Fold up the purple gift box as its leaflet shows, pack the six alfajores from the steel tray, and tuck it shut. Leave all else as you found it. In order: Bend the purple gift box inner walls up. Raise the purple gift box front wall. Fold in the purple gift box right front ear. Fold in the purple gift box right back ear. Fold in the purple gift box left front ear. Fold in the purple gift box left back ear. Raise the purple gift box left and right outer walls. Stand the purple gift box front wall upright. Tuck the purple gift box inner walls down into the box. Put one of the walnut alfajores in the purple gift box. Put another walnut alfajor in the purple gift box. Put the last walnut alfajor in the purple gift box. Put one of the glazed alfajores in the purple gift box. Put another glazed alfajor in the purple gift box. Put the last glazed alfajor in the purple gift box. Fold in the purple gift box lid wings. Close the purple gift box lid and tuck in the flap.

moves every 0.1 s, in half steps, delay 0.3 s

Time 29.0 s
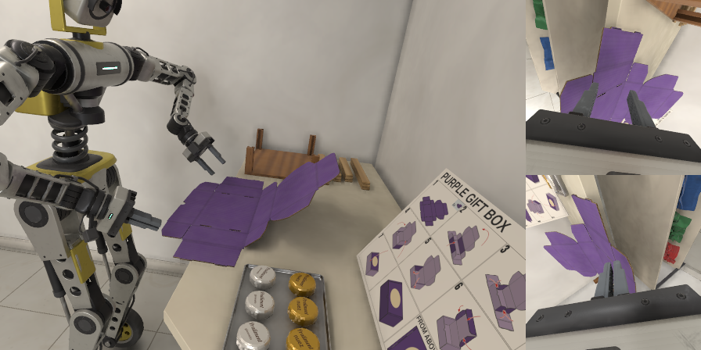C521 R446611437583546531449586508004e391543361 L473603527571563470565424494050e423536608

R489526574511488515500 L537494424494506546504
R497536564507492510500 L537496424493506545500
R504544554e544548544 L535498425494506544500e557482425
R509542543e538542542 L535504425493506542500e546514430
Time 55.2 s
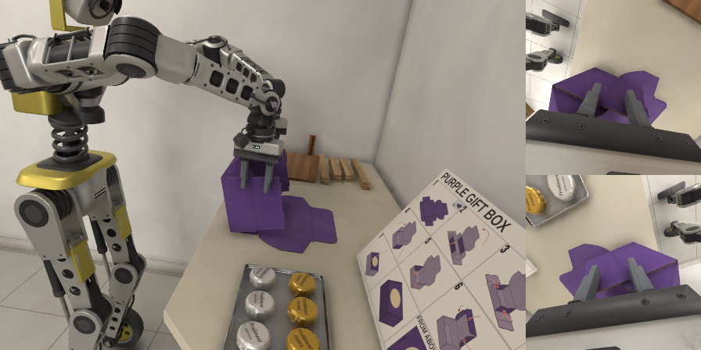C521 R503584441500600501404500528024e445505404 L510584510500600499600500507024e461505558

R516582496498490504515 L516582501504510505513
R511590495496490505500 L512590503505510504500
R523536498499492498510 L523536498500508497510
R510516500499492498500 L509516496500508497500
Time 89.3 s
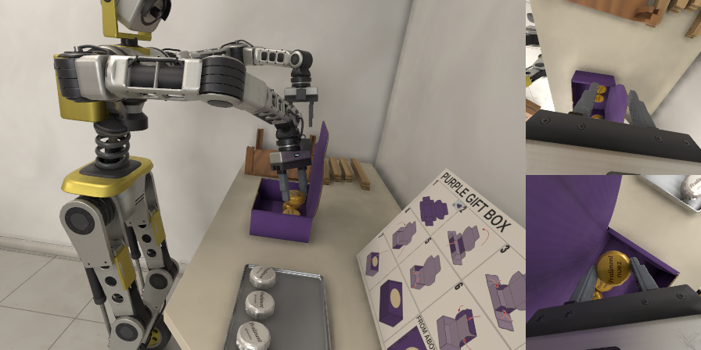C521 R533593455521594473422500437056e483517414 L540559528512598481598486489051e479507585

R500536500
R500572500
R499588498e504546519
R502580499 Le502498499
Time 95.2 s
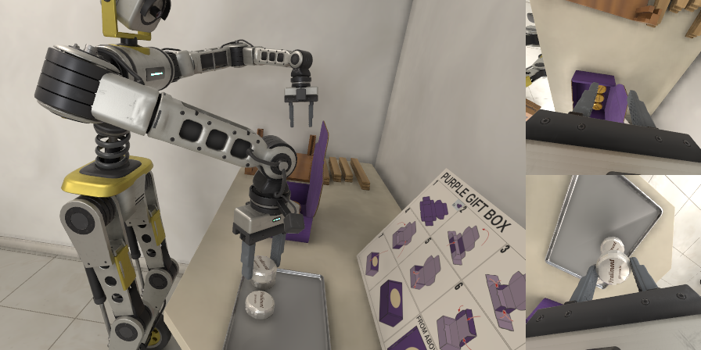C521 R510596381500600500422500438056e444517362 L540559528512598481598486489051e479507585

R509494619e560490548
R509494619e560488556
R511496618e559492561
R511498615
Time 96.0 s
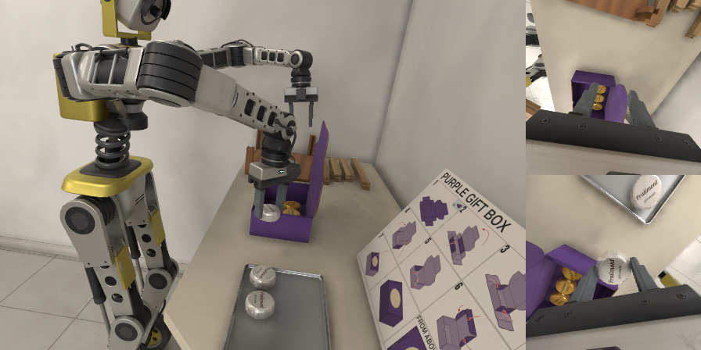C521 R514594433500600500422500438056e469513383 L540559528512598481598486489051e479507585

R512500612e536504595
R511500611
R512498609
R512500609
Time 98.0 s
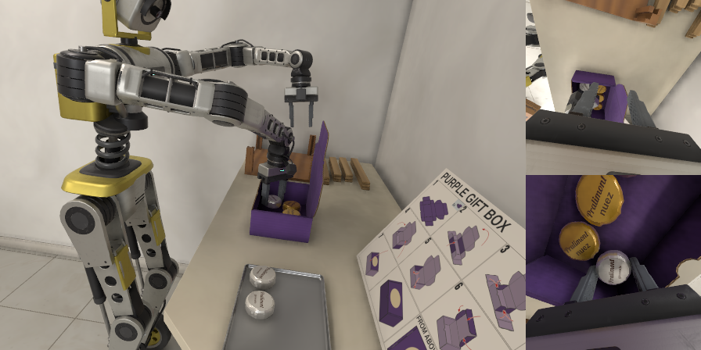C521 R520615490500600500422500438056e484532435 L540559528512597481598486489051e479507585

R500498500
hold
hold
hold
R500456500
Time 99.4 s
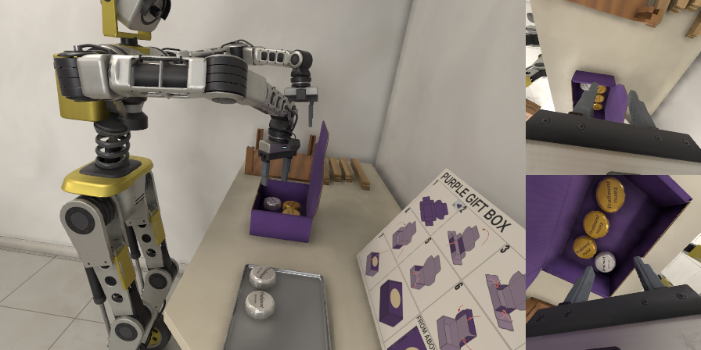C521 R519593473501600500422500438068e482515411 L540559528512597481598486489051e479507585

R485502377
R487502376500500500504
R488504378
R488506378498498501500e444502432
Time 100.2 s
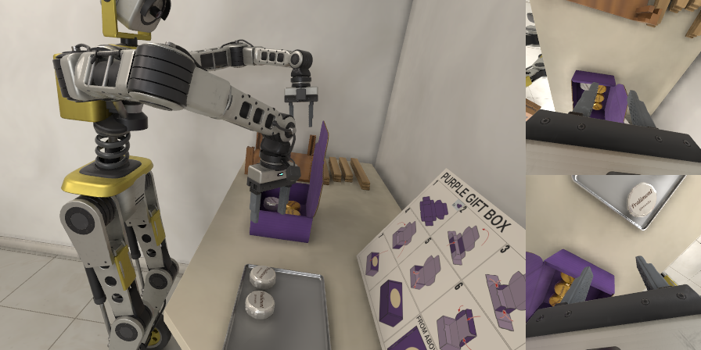C521 R513594423500600500422500437075e463514376 L540559528512597481598486489051e479507585

R492516380498494501500e452512468
R492522387498494501500e464512477
R496542416500494500500
R498558450
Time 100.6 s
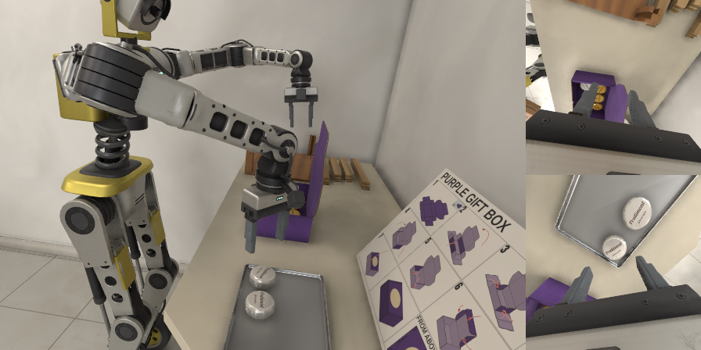C521 R511597393500600500425500433075e448516364 L540559528512597481598486489051e479507585

R499542478
R501514494
hold
hold
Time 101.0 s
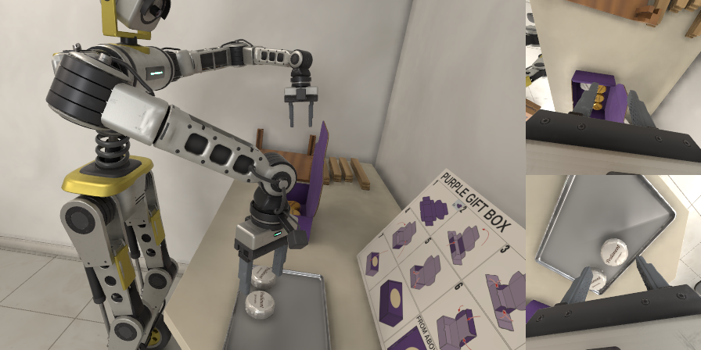C521 R510606377499600501428500431075e446521363 L540559528512598481598486489051e479507585

hold
hold
hold
R501500502
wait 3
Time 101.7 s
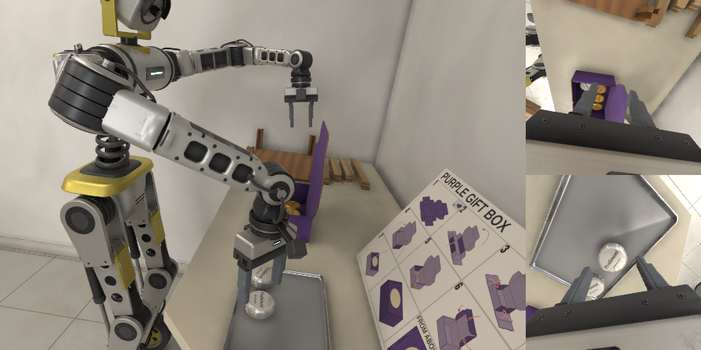C521 R510607377500600500428500431075e446521363 L540559528512598481598486489051e479507585

R499520498
R500542497
R502544496
R502532499
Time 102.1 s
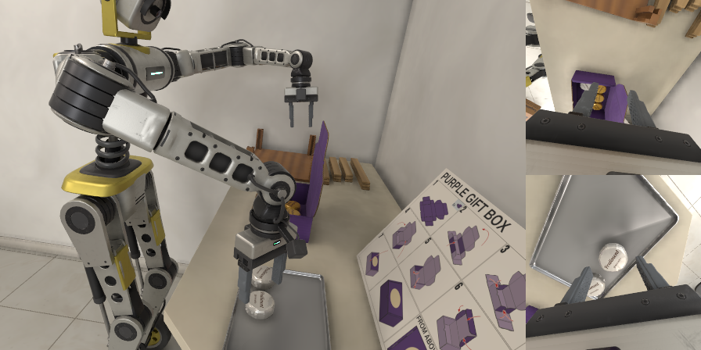C521 R510608377500600500428500431075e447522363 L540559528512597481598486489051e479507585

R500516500
R500506500499500498479
hold
hold
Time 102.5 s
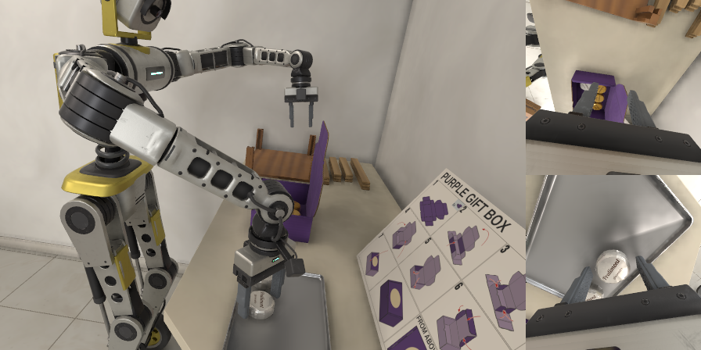C521 R510615376500600500428500431075e449525364 L540559528512598481598486489051e479507585

hold
R500492500
R498458501
R500422507e483464490 Le500502500
R502412530
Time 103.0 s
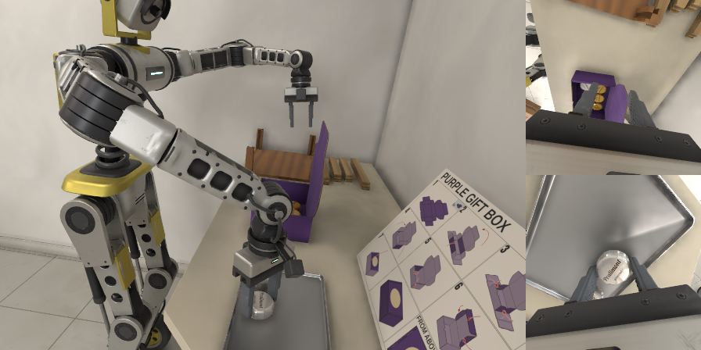C521 R510616376500600500428500431056e449525364 L540559528512598481598486489051e479507585

R503424559501502502500
R504452591500506503500
R506476614498506501500e542482527
R506490624500506500500e554484537
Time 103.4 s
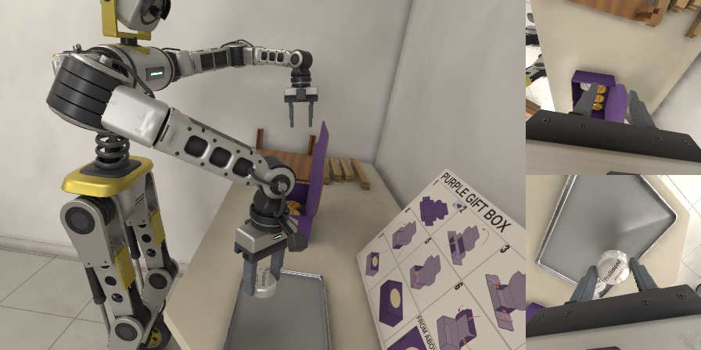C521 R511602379501600500427501431056e446519363 L540559528512597481598486489051e479507585

R507492623500506500500e555488542
R507492623501506502500e557492548
R507492623503506500500e561494557
R508494620e557492562
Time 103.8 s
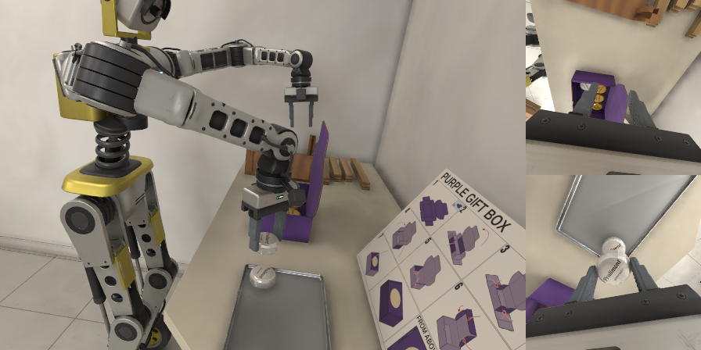C521 R512595405500600499424500435056e457514370 L540559528512598481598486489051e479507585

R510498616500502500500
R513498614
R511498615
R511500615e545506583
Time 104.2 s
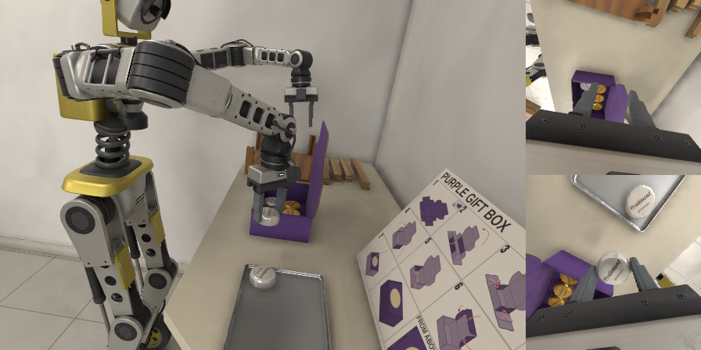C521 R514594431500600500422500437056e470513384 L540559528512598481598486489051e479508585

R513500614e541506591
R513500614e535508596
R510502606e524510588
R506500567
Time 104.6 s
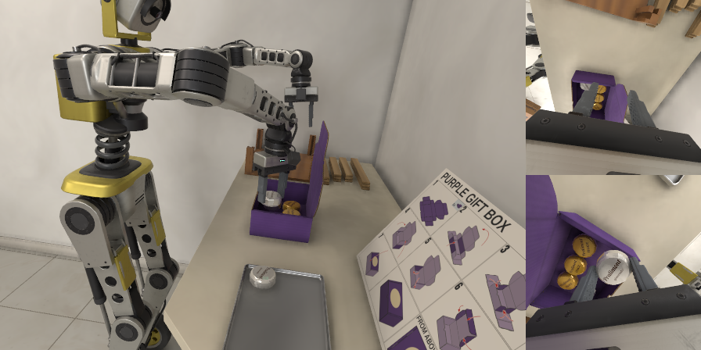C521 R516593453500600499422499438056e478514398 L540559528512598481598486489051e479507585

R504498522
hold
hold
hold
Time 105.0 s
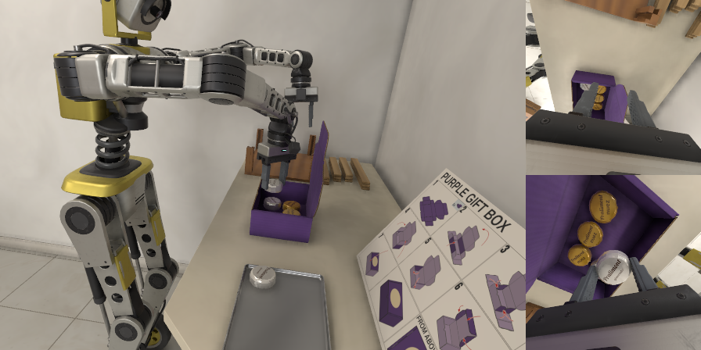C521 R518593475500600499422499438056e484516416 L540559529512597481598486489051e479507585

hold
hold
R500500497
hold
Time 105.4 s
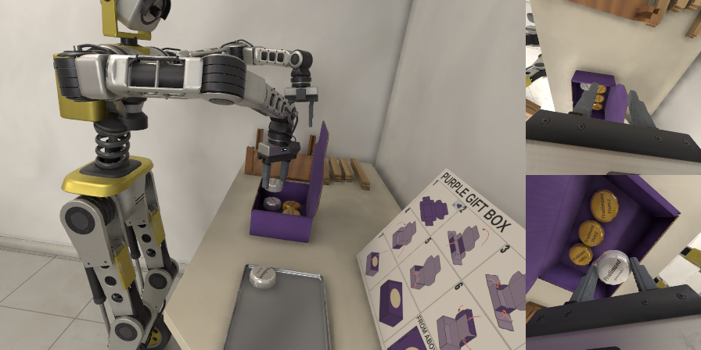C521 R519593474500600500422500438056e484516416 L540559528512597481598486489051e479507585

hold
hold
R500536500
R500572500
R498588501
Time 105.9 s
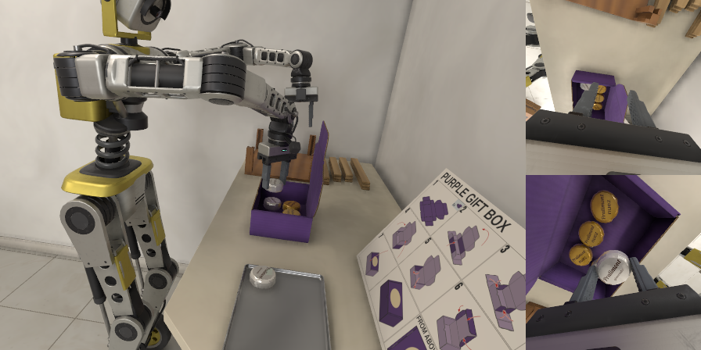C521 R519593474500600500422500438056e483516415 L540559528512597481598486489051e479507585

R500582500e501544514
R500562500e499528513
R500540500
R500520500
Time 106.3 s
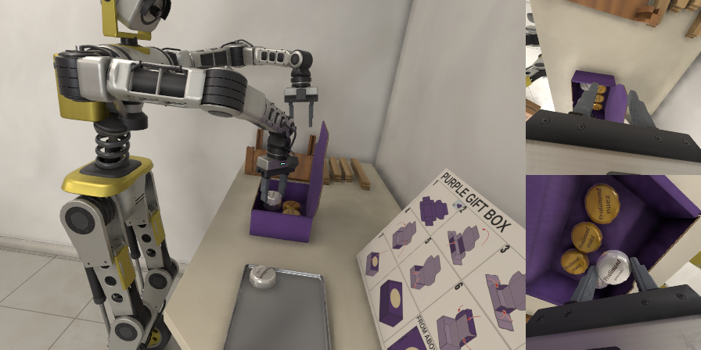C521 R519606474500600500422499438056e484524417 L540559528512598481598486489051e479507585

R500506500500500500509
hold
hold
hold
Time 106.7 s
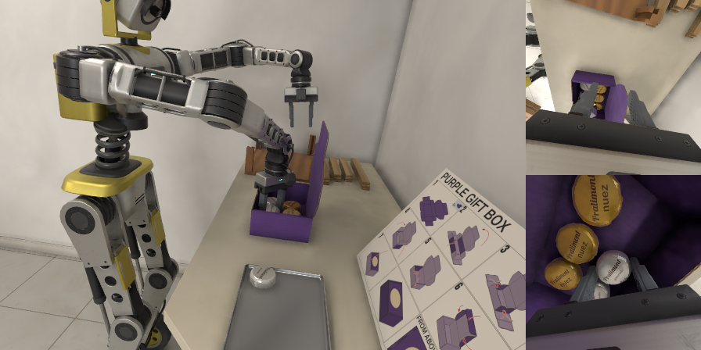C521 R518616474500600500422500438056e484529419 L540559528512598481598486489051e479507585

hold
hold
hold
hold
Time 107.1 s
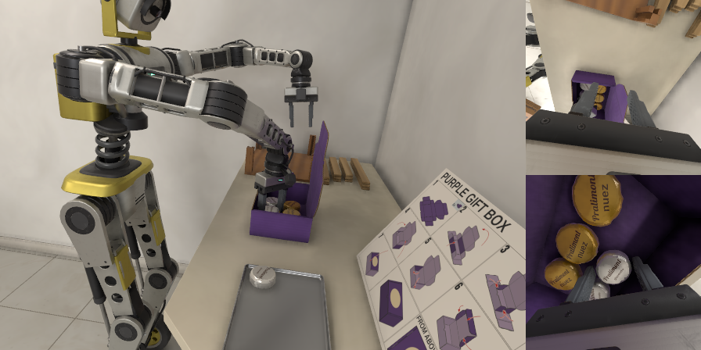C521 R518616474500600500422500438065e484529419 L540559528512598481598486489051e479507585

R500454500
R500408497
R498392484
R494406465500500500503e489438454
R493444426e481452432
R489482389500500500503
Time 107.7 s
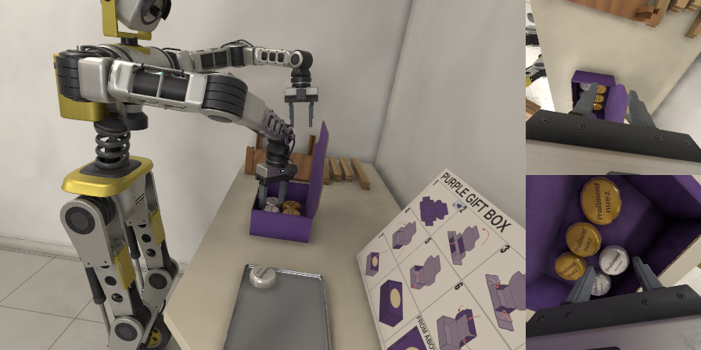C521 R518603474500600500422500437065e484520415 L540559528512597481598486489051e479507585

R486500372
R486502372
R488502373e447492413
R488504373498500501503
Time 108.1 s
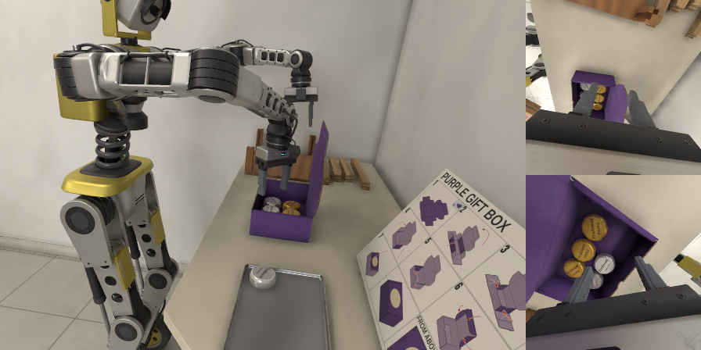C521 R516593455501600500422500438071e477514396 L540559528512597481598486489051e479507585

R488510373
R490516374
R491522375e443510445
R495528383e448510456
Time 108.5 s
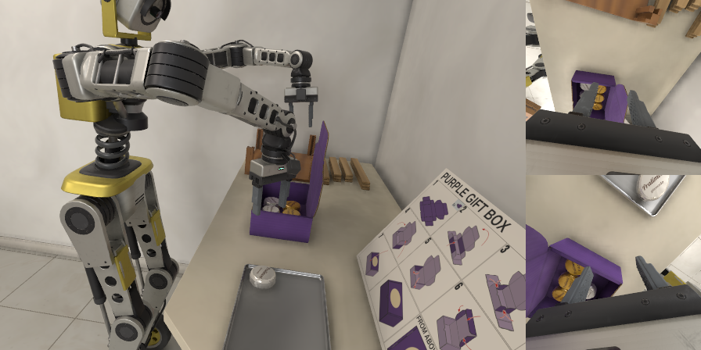C521 R514593431500600500422500438074e468513381 L540559528512597481598486489051e479507585

R498546412e474518477
R499564447e491528491
R499546478
hold
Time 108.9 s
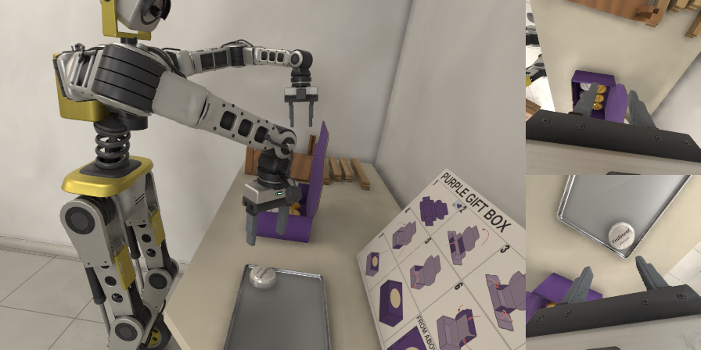C521 R512598404500600500422500437074e455516369 L540559528512597481598486489051e479507585

hold
R500498500
R502504499500498500500
R500522497500490500500
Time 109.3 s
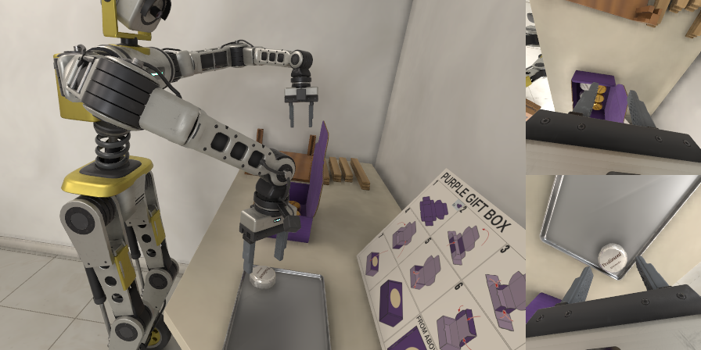C521 R512607397500600500422500437074e454520368 L540559528512598481598486489051e479507585

R500540497500484500500
R500542497500488500500
R502532499500494500500
R500516500
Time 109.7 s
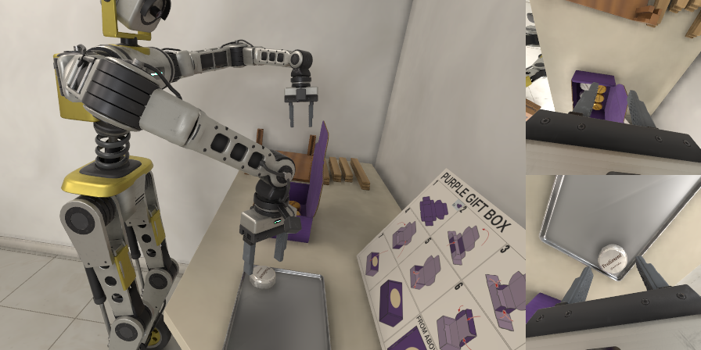C521 R512609397500600500424500435074e454521368 L540559528512597481598486489051e479507585

R500504500500500500480
hold
R500502500
hold
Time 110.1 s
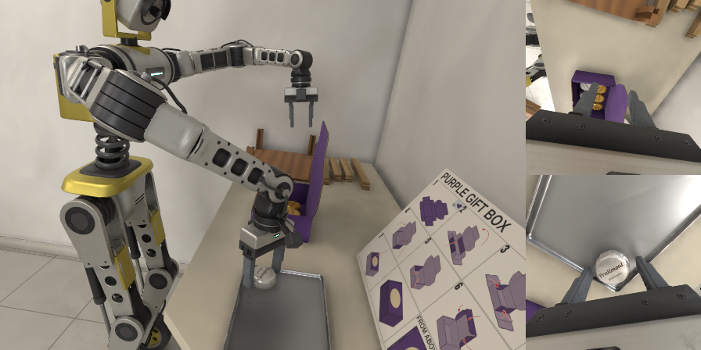C521 R512615397500600500428500430074e456524369 L540559528512597481598486489051e479507585

R500494500
R500458500
R502420506e485462489
R502408533502504499500e492456496
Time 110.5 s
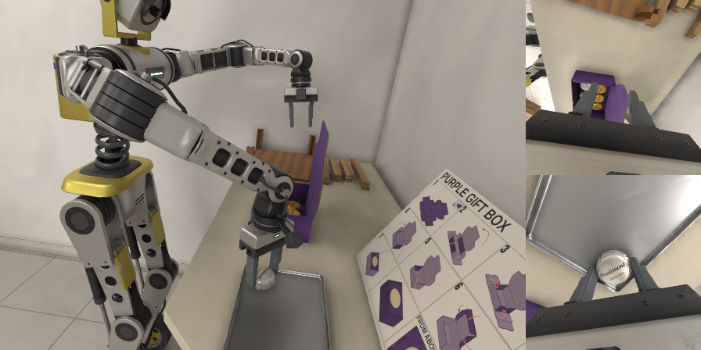C521 R512615397500600500428500431056e456524369 L540559528512597481598486489051e479507585

R502420565500506500500e510462510
R503448596498508501500e534472530
R505472617500510500500e555484549
R507488623501508502500e558490557
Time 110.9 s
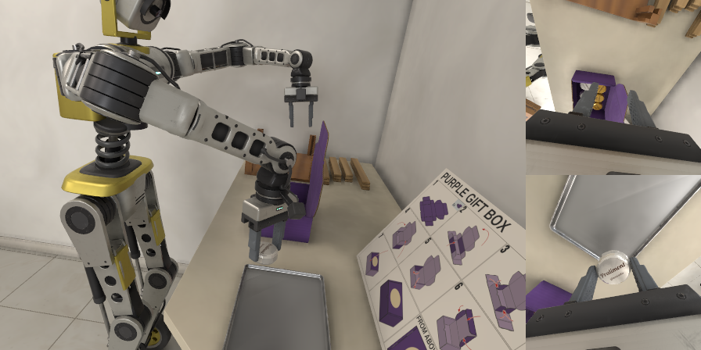C521 R512598404500600500426500432056e455516369 L540559528512598481598486489051e479507585

R509492622501506502500e560492566
R511496621e558496574
R512498619e556500581
R512500619
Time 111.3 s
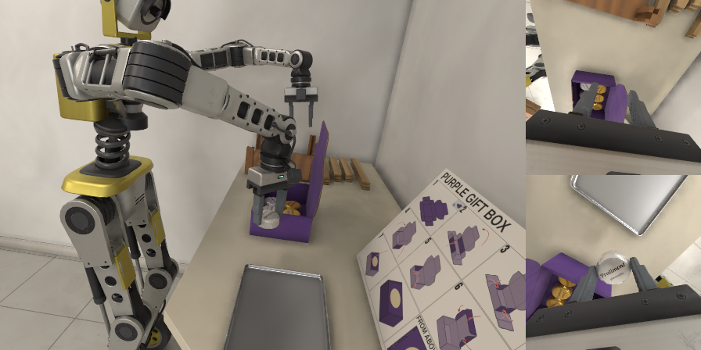C521 R513594426500600500423500437056e464513377 L540559528512598481598486489051e479507585

R512500609
R508500569
R502500523
hold
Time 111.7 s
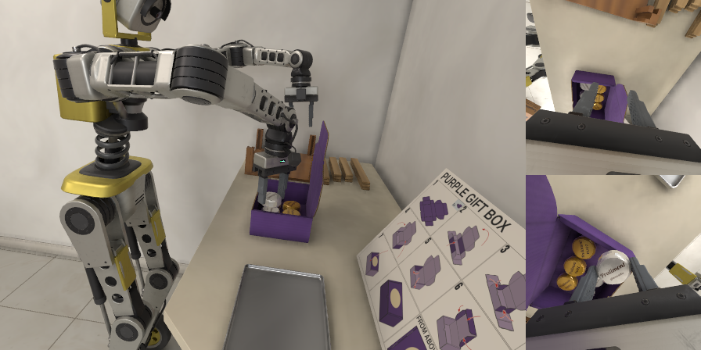C521 R516593455499600500422499437056e478514399 L540559528512597481598486489051e479507585

hold
R502536499
R502572499e506536508
R499588498e508544514
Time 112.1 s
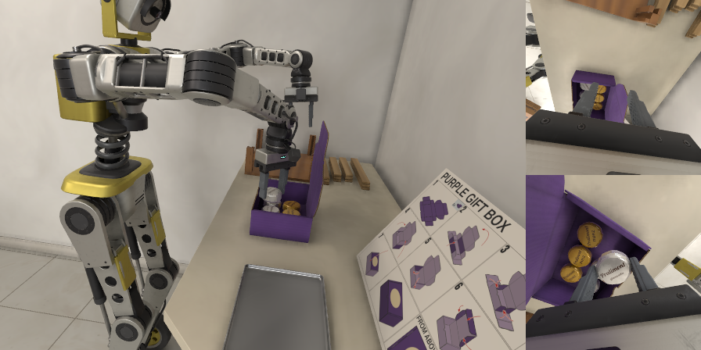C521 R517593458500600500422500437056e479515401 L540559528512598481598486489051e479507585

R500580500e506542515 Le502500499
R500562500e503536510
R500540500e503520510
R500520500e501510504
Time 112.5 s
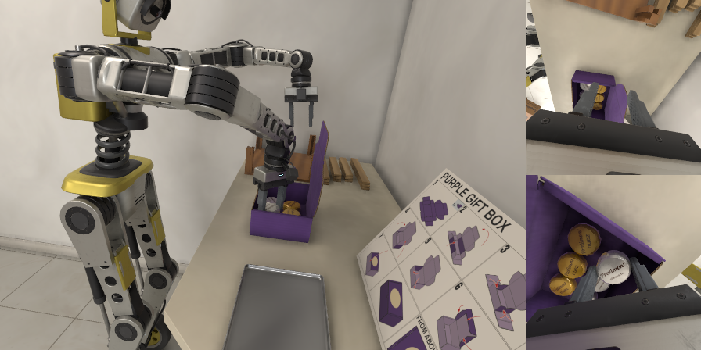C521 R517610458499600500422499437056e481524404 L540559528512598481598486489051e479507585

R502506499499500498508
R500500500
hold
hold
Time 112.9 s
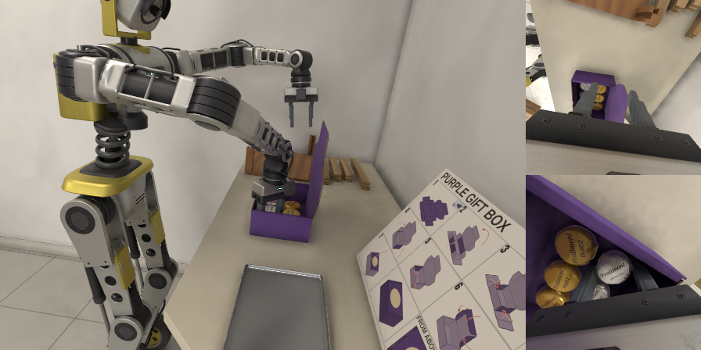C521 R517616458500600500422500437065e481527405 L540559528512598481598486489051e479507585

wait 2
R500458500
R500414500
R501396494503504500500
R499402488506508501496e485444469
